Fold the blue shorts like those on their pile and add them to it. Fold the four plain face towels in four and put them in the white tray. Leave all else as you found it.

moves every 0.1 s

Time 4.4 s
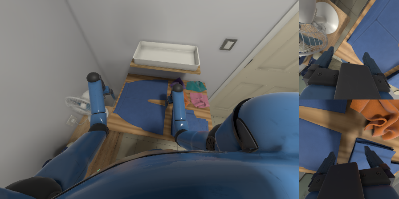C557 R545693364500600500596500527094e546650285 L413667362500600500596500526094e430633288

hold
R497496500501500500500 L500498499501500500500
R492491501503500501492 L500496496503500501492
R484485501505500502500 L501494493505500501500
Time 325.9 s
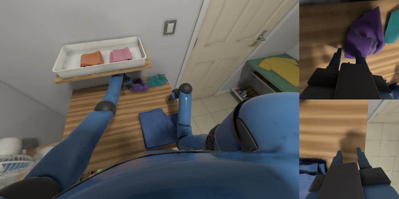C557 R543673369485594531590500543047e548651278 L454677400521596518598480492046e442611310

L502507502500500500492
L502503501
L502501500
L502500500
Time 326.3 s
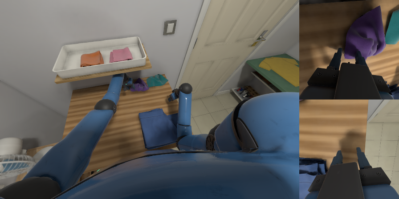C557 R543673369485594531590500543047e548651278 L455678400521596518598480492038e443609311

L502499500
L502500499500500500492
L502500499
L502500499500500500492
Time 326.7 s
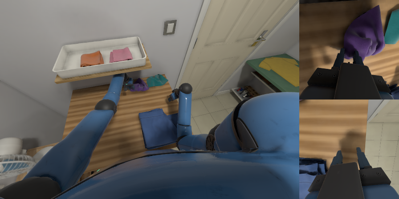C557 R543673369485594531590500543047e548651278 L456678400521596518598480492024e443609311

L502500500
L502500500500500500492
L502499500
L502500499500500500494
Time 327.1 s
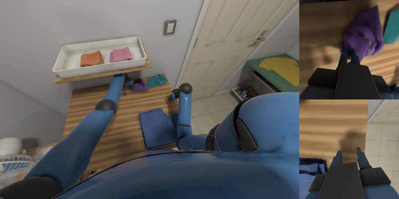C557 R543673369485594531590500543047e548651278 L457678400521596518598480492009e444609311

hold
L500500500
L499499500500500500497
hold
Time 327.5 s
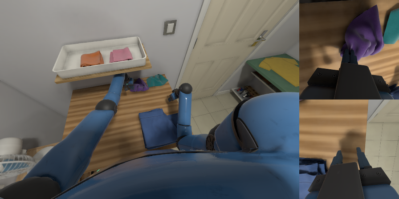C557 R543673369485594531590500543047e548651278 L457678400521596518598480492005e444610311

L500500500
hold
L500500500500500500497
hold
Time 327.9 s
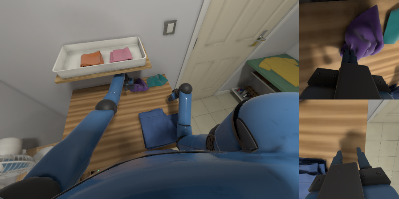C557 R543673369485594531590500543047e548651278 L457678400521596518598480492004e444609311

hold
L500500499500500501500
L499500498501501503500
L498500496502502504500
L498499495502503504500
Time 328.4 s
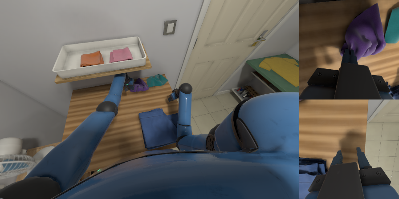C557 R543673369485594531590500543047e548651278 L456678399518597519598484490004e444612309

L497499495502504505500
L496499494503504506500
L495499491503505507500
L495498490503505508500
